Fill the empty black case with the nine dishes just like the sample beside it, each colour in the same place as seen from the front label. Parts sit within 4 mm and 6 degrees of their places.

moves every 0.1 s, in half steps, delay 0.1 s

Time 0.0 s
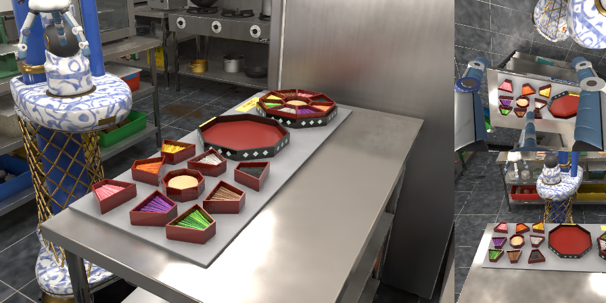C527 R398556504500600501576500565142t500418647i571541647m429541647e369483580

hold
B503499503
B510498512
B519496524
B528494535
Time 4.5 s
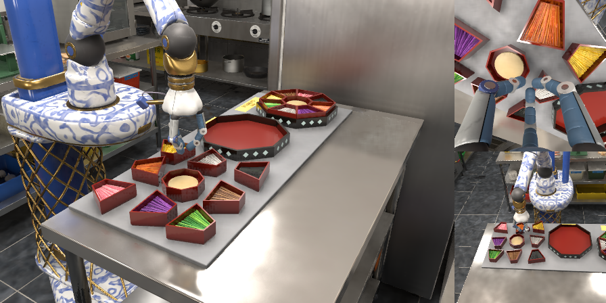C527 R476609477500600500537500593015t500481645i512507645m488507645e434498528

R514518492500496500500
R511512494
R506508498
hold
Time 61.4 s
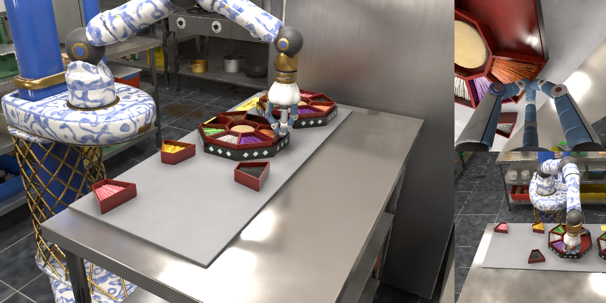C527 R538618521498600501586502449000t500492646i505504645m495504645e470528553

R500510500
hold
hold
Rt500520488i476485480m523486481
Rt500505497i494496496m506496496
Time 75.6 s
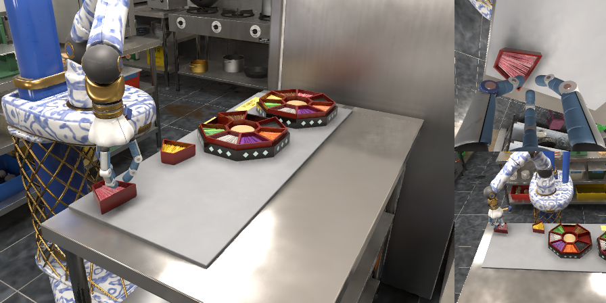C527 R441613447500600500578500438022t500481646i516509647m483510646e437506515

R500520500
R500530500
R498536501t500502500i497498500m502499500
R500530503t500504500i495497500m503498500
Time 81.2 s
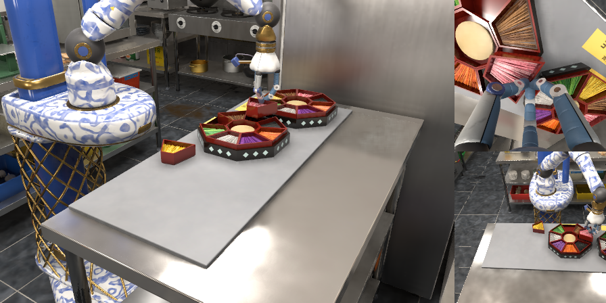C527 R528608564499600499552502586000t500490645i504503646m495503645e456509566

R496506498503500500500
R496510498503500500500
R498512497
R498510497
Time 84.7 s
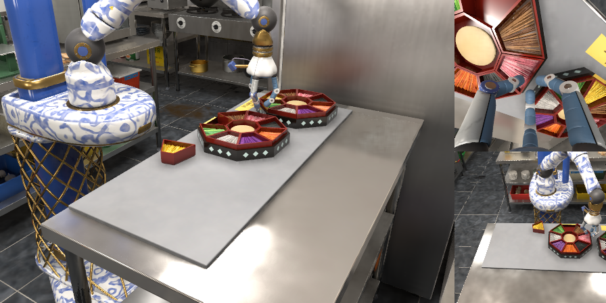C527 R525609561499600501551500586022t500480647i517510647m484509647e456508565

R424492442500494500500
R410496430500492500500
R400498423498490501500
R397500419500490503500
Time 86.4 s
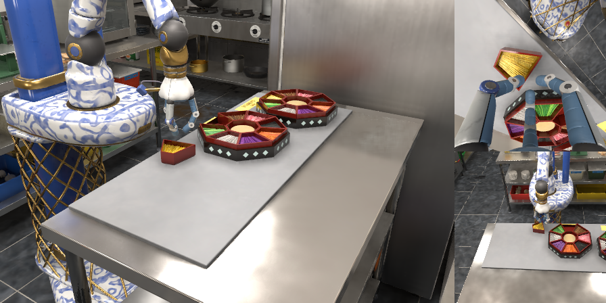C527 R467613515500600501533499594022t500480647i517510647m484509647e424488546

R500520500500502500500
R500532500
R500536500t500503500i498498500m502499500
R500530500t500506500i496497500m504498500
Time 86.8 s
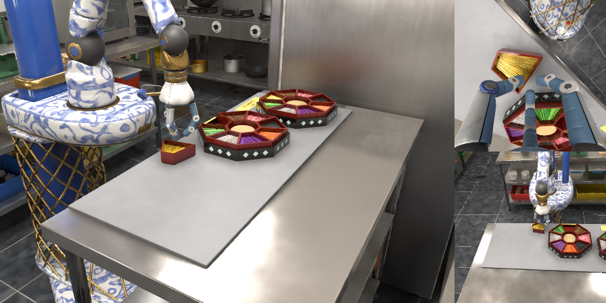C527 R467617515500600501534499594022t500480647i517510647m484509647e427490545

R500520500i496497500
R500510500t500506500i495497500m504497500
Rt500506500i495497500m504497500
Rt500506500i495497500m504497500
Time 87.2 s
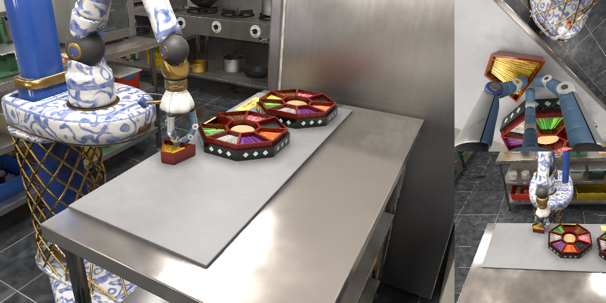C527 R467622515500600501534499594012t500487647i513507647m488507647e431492543

Rt500501500i495497500m505498500
Ri494497499m501500499
Rt500503499i497498499m502499499
Rt500516492i484490489m515491490
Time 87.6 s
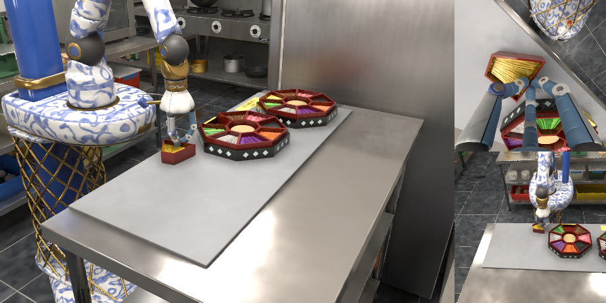C527 R467622515500600501534499594005t500488648i508505648m491506647e431492543

Rt500527483i473483475m528483477
Rt500532476i466478463m534479465
Ri467479465m533479467
hold
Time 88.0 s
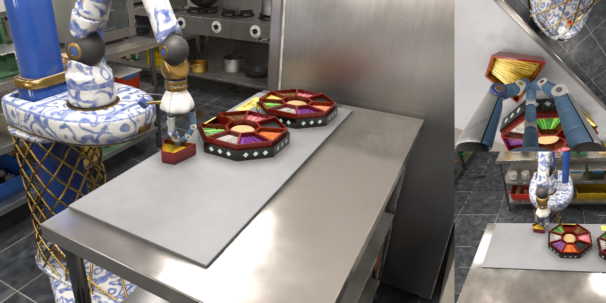C527 R467622515500600501534499594000t500492646i505505646m495505645e431492543

hold
R500482500
R500462500
R500440500
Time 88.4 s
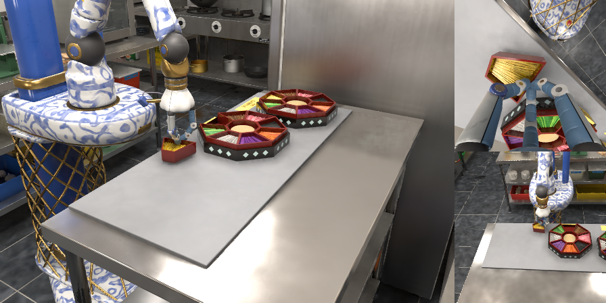C527 R467619515500600501534499594000t500492646i505505646m495505645e430491543

R501428502498498501500
R507436512500486503500
R514452525501472502500
R524474542500454500500
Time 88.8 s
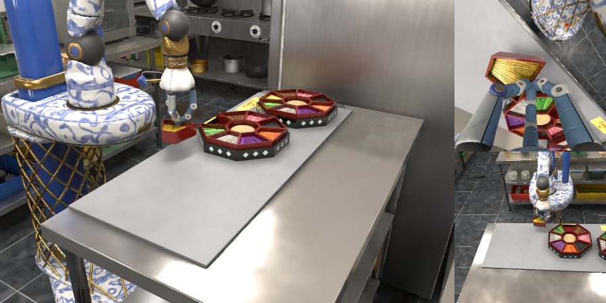C527 R468606517499600500527500596000t500492646i505505646m495505645e420487548

R530492560498436501500
R536502575498420501500
R542504583499412498500
R543506585499410498500
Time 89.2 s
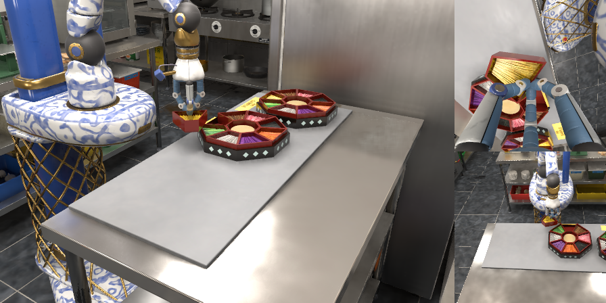C527 R475604530499600499477501597000t500492646i505505646m495505645e418486551

R542510583499412498500
R537514573502422499500
R527514560502436499500
R521512542502456499500
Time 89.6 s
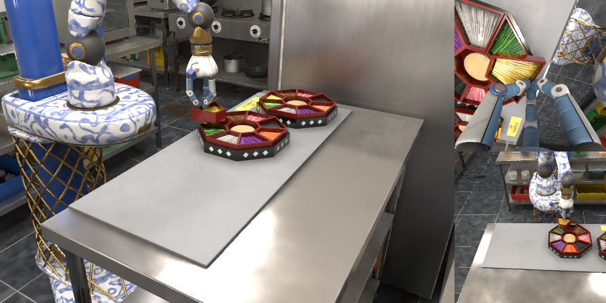C527 R483607547500600498425501566000t500492646i505505646m495505645e423487553

R514508525502474499500
R506504511502486499500
hold
hold
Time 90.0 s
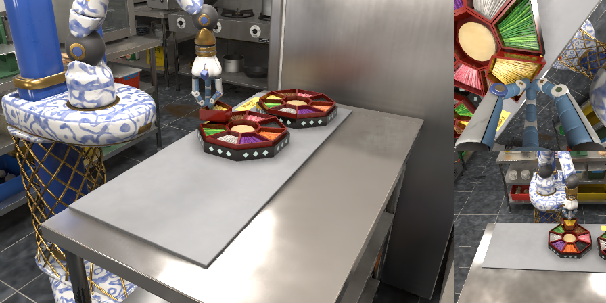C527 R485608552501600499414501551000t500492646i505505646m495505645e426489554

hold
R499502498499502498500
R499506498
R500508497498502501500
R500510497
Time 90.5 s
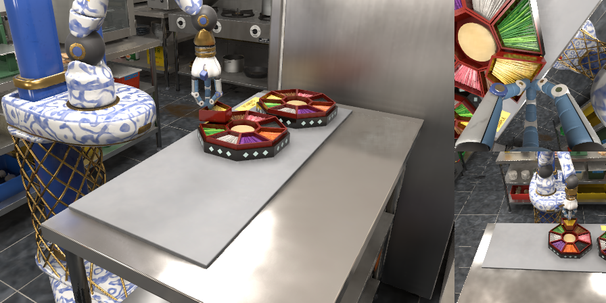C527 R485609552502600499415502552000t500492646i505505646m495505645e426489554

R502510499
R502510499
R502510499
R502512499e509504506
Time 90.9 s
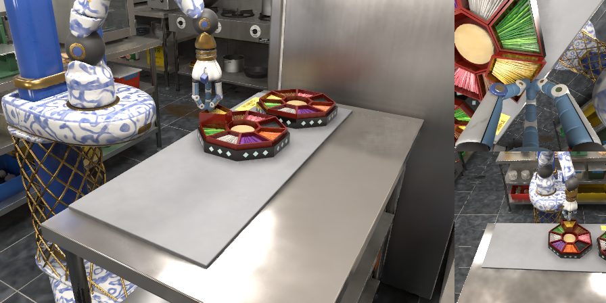C527 R485611551501600498415502552000t500492646i505505646m495505645e429490554

R500512500e509504506
R500510500e508502501
R500508500e507502500
R500510500e508504501
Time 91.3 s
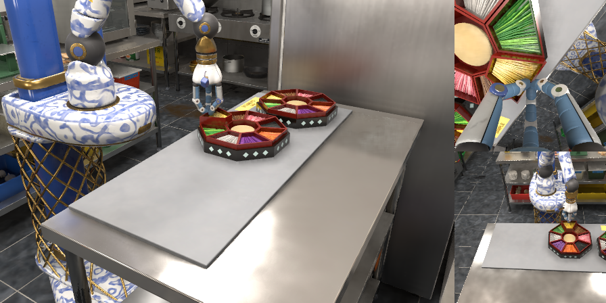C527 R486614551501600498415502552000t500492646i505505646m495505645e431490554

R500512500
R499510498
R499510498
R500510500
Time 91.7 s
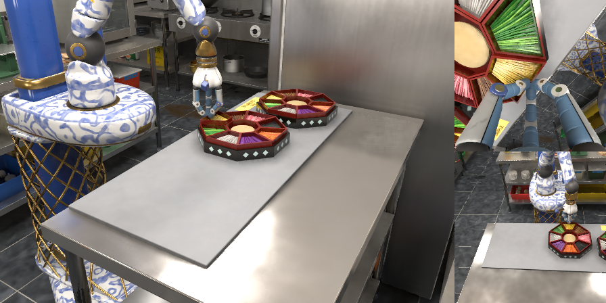C527 R486617551501600498415502552000t500492646i505505646m495505645e433491554

R500510500
R500510500
R500508500
hold
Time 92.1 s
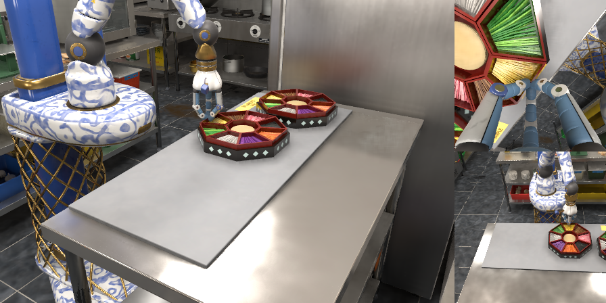C527 R486619551501600498415502552000t500492646i505505646m495505645e435492554

Rt500530478
hold
Rt500527481i469480470m530481472
Rt500513493i484490489m515490490
R500498500t500499500i500500501m500500501
Ri501500500m499500500
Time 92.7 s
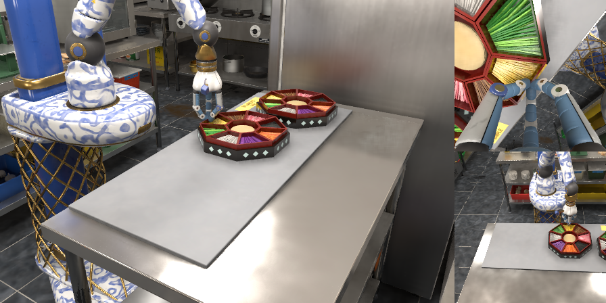C527 R486619551501600498415502552000t500492646i505505646m495505645e435492554

Rt500499499i501501499m499501499
Rt500499499i501501499m499501499
Rt500497499i502501499m497501499
Rt500491500i508504500m492503501
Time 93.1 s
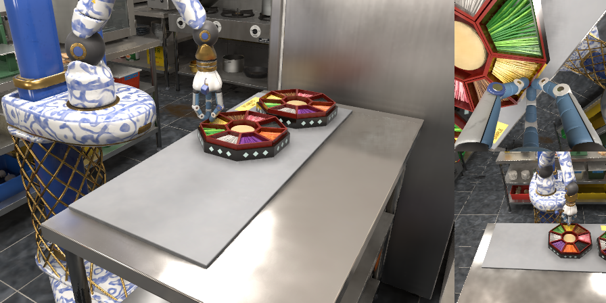C527 R486619551501600498415502552004t500489646i507507646m493507645e435492554

Ri508503500m492503501
R500494500t500495501i507502501
R499488498m496501501
R499474496500502500500
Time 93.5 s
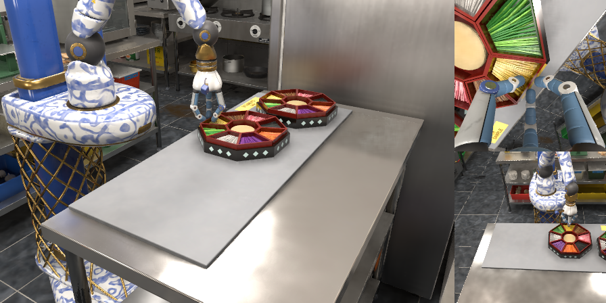C527 R486619551501600498415502552020t500481646i515509646m485509646e434492554

R500462493t500498499i503501500m497501500
R500452477500508500500t500493500i507504500m493504500
R502446456501516502500t500487500i512507500m489506500
R505444426501526502500t500484500i515509500m486508500
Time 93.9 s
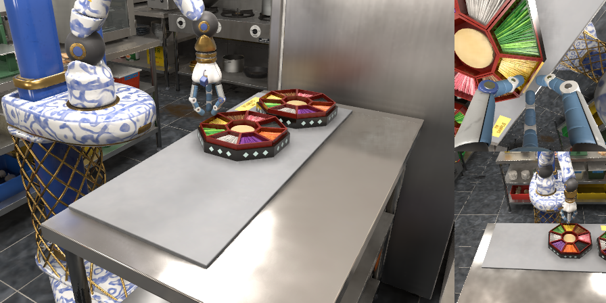C527 R486611549501600498416502555027t500478646i518510646m482511646e429489554

R507444405501534502500t500483500i516509500m484509500
R506444391501540502500t500483500i516509500m483510500
R506442381500544500500t500482500i516509500m483510500
R506444381500544500500t500482500i517510500m484510500
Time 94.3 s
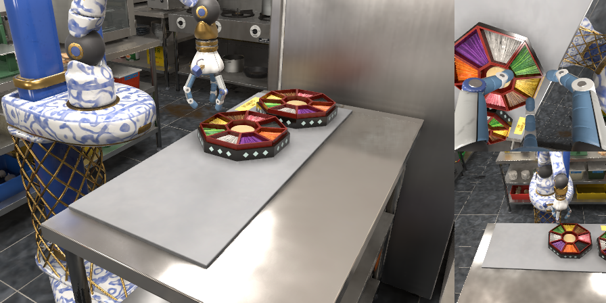C527 R487599530500600500432500573067t500458647i536521647m464521647e424488549

R506446384500542500500t500482500i517510500m484509500
R505450396500538500500t500482500i516509500m484509500
R505456414500532500500t500483500i516509500m484509500
R505468439500522500500t500483499i515509499m485509499
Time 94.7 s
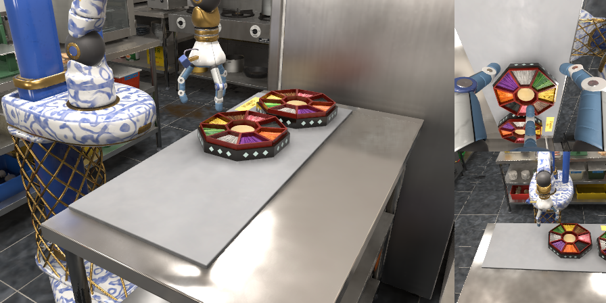C527 R488587506500600500458500591114t500434647i556532647m444532647e425489543

R503480463500512500500t500490499i510506499
R500490483498506501500t500495500m495503500
hold
R500500500500500500500
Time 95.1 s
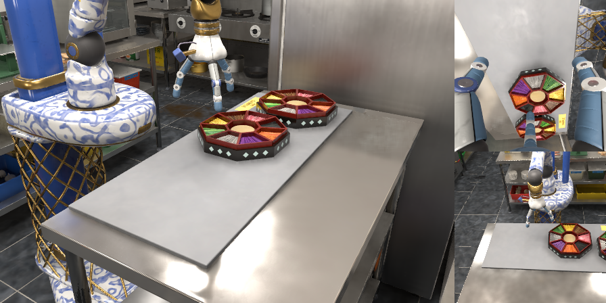C527 R489582496500600501468500595142t500418646i571541646m429541646e427490540

hold
hold
hold
hold
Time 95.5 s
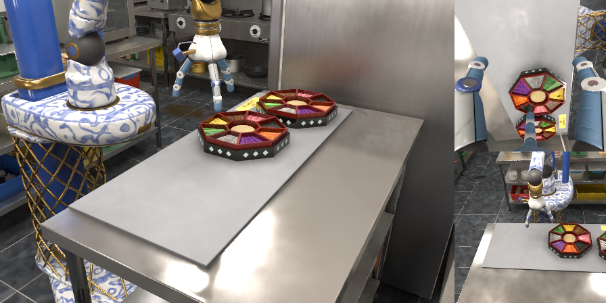C527 R489582496500600501468500595142t500418647i571541646m429541647e427490540

hold
hold
hold
hold
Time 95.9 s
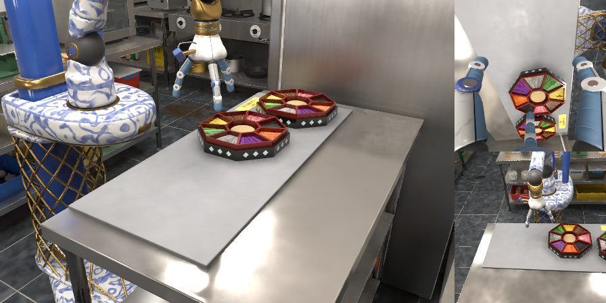C527 R489582496500600501468500595142t500418647i571541646m429541647e427490540

hold
hold
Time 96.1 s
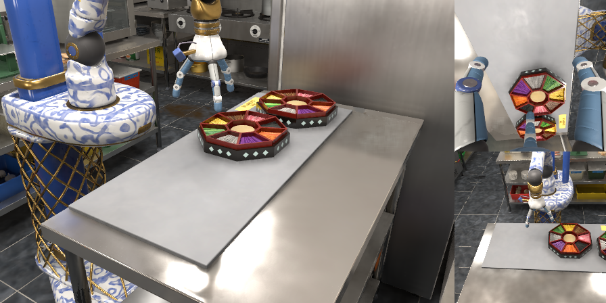C527 R489582496500600501468500595142t500418647i571541646m429541647e427490540

hold
R500500500
done
